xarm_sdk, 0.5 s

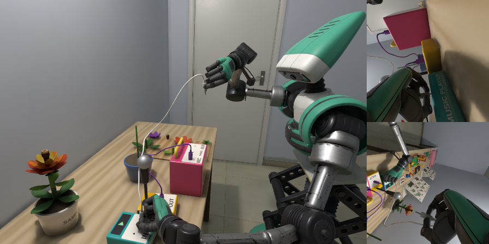R 490 176 399, 86 18 -48, -20 98 0, 1, tips 18 34 107, 19 55 108, 7 45 62, -10 43 55, -22 42 51. L 627 432 49, 90 -9 -42, 2 99 -16, 0, tips 13 -37 105, 18 -58 110, 7 -45 62, -10 -44 55, -22 -42 51. Base. Camera 399 892 527, 20 -92 -33, -98 -21 1
right.set_servo_cartesian([490.4, 175.8, 398.6, -179.4, 61.6, -167.8])
right.set_gripper_position(6)
right.move_thumb(17.8, 34.3, 106.6)
right.move_index(18.6, 55.1, 108.0)
right.move_middle(6.8, 44.9, 62.4)
right.move_ring(-9.9, 43.4, 55.2)
right.move_little(-21.9, 42.0, 50.8)
left.set_servo_cartesian([627.0, 432.1, 48.8, -159.5, 63.0, -163.0])
left.set_gripper_position(0)
left.move_thumb(13.4, -36.9, 105.1)
left.move_index(18.2, -57.6, 110.4)
left.move_middle(6.6, -44.8, 62.2)
left.move_ring(-9.7, -43.6, 55.4)
left.move_little(-22.0, -41.7, 50.5)
base.move(0.0, 0.0, 0.0)

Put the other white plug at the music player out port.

right.set_servo_cartesian([490.9, 177.6, 398.2, -179.3, 61.5, -167.8])
right.set_gripper_position(0)
right.move_thumb(18.5, 42.0, 102.9)
right.move_index(20.5, 47.0, 103.3)
right.move_ring(-10.2, 42.8, 55.7)
right.move_little(-22.2, 41.9, 51.2)
left.set_servo_cartesian([625.9, 433.0, 37.5, -159.9, 62.5, -163.3])
left.set_gripper_position(1)
left.move_thumb(20.2, -52.1, 95.8)
left.move_index(22.1, -39.0, 96.1)
left.move_ring(-10.0, -43.0, 55.6)
left.move_little(-21.5, -41.4, 50.7)
base.move(-0.2, 0.1, 0.0)
